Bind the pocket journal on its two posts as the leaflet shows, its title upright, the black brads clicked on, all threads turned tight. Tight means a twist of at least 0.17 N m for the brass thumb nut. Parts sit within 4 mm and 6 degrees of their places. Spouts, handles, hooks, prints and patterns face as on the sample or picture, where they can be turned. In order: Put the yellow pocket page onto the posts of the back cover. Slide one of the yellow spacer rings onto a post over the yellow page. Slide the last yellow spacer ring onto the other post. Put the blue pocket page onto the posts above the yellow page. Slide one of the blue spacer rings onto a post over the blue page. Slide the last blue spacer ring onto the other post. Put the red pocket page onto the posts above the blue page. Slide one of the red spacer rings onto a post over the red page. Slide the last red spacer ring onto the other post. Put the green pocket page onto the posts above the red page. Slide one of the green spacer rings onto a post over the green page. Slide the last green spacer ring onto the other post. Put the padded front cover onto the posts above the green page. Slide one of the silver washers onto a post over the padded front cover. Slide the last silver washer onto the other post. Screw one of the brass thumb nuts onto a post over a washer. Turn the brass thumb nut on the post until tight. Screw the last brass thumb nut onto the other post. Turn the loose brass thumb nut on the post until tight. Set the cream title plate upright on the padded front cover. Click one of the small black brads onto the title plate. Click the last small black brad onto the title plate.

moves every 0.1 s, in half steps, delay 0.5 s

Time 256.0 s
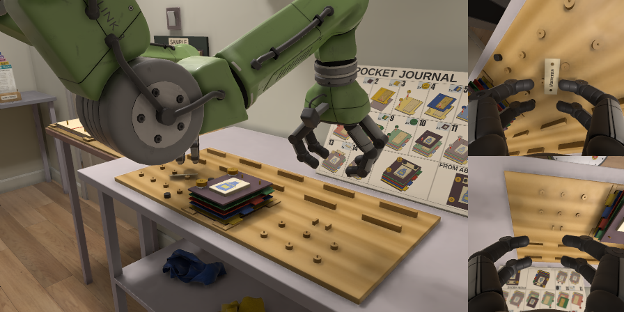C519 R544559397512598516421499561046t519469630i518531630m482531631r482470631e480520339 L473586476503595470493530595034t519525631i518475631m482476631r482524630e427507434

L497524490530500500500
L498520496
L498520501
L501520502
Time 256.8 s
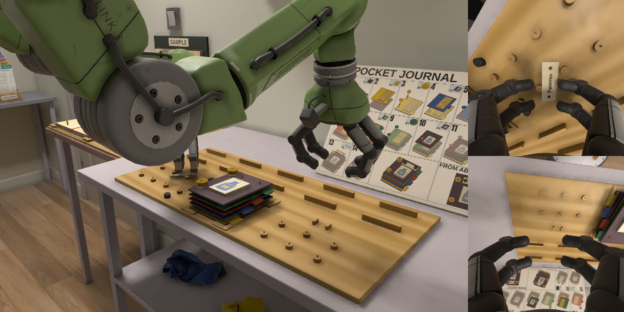C519 R544559396512598516421499561046t519469630i518531630m482531631r482470631e480520339 L472591475503599488493512599033t519525631i518475631m482476631r482524630e422511425

hold
hold
Lt500499500i500503500m500503500r500498500
Lt500493500i500505500m500505500r500495500
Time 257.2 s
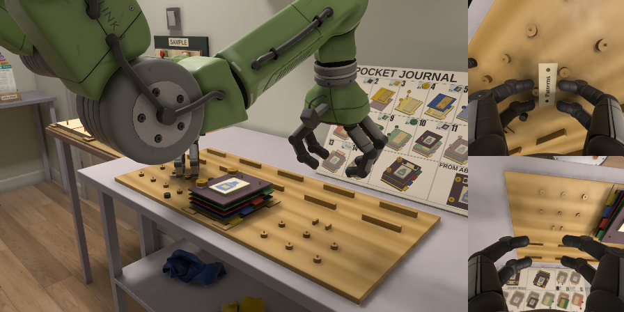C519 R544559397512598516421500561046t519469630i518531630m482531631r482470631e480520339 L472594476503599488493512599033t519524630i518475631m482476631r482524630e423512426

Lt500491501i500505500m500505500
Lt500497501i500505500m500505500r500495501
R499498498 L499500498500500500500t500499500i500505500m500505500r500496500
Lt500504500i500501500m500502500r500498500
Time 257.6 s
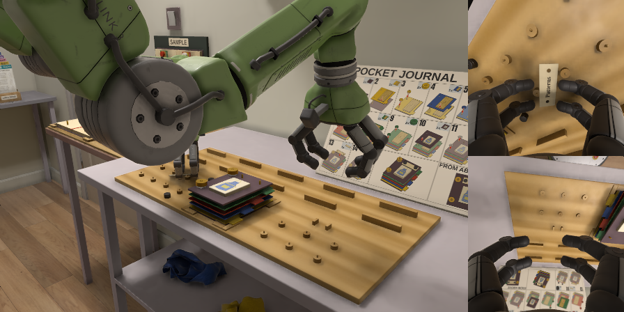C519 R544559397512598516421500561046t519469630i518531630m482531631r482470631e480520339 L472594475503599488493512599033t519524630i518475631m482476631r482524630e423512426

Lt500501499i500503498m500502498r500497498
Lt500499499i500503498m500503498r500496498
Lt500499499i500503498
hold
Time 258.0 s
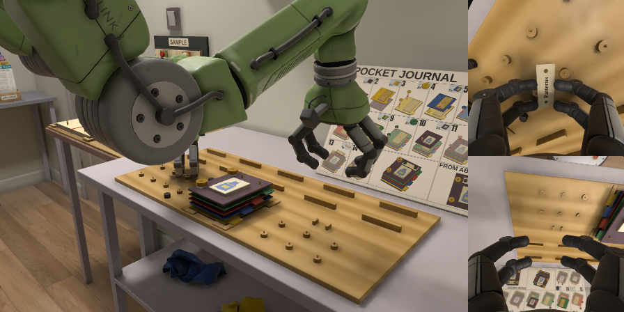C519 R544559397512598516421500561046t519469630i518531630m482531631r482470631e480520339 L472594476503599488493512599022t519518631i518480631m482481631r482519631e423512426

hold
L499498498
L499494498
L499490498
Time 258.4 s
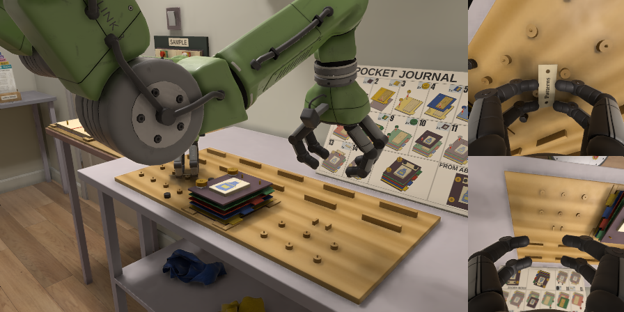C519 R544559397512598516421500561046t519469630i518531630m482531631r482470631e480520339 L472594475502599488493512599022t519520630i518482630m482482630r482519630e423512426

L500486500
L503480496500496500500i500502500
L507470492501488502500
L516462483503470501500
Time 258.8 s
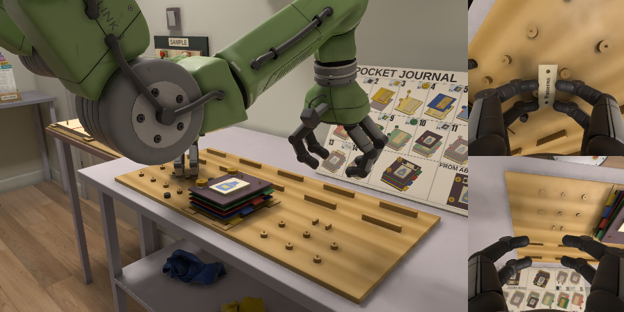C519 R544559397512598516421500561046t519469630i518531630m482531631r482470631e480520339 L472594475502599488493512599022t519520630i518482630m482482630r482519630e423512426

L523460474505452502500
L532464467508438502500
L537468464509428504500
L540474460507424505500
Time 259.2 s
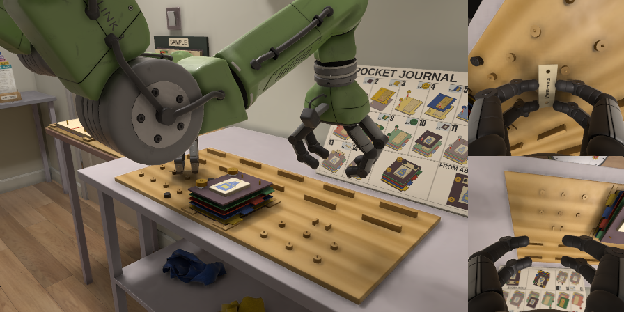C519 R544559397512598516421500561046t519469630i518531630m482531631r482470631e480520339 L473591475503599488491512599022t519520630i518482630m482482630r482519631e423511425

L540478460506422506500
L541482462506422506500r500496498
L541486462504422507500
L541488462502422508500
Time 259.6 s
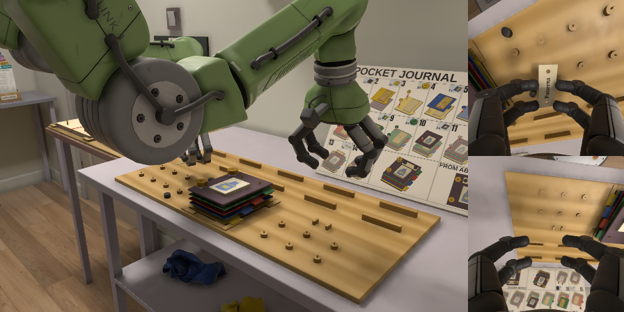C519 R544559397512598516421500561046t519469630i518531630m482531631r482470631e480520339 L478583470504600494455507589022t519520630i518482630m482482630r482519631e421509421

L539488463502422508500
L541490462500422509500
L541492462500422509500
L540494465498422508500
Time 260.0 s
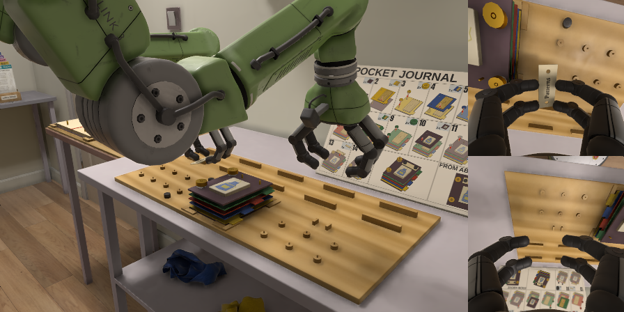C519 R544559397512598516421500561046t519469630i518531630m482531631r482470631e480520339 L487579462501600501414500551022t519520630i518482630m482482630r482519631e423506418

L540496465498424508500
L537498467495430507500
L530500471496440505500
L521504480497454504500
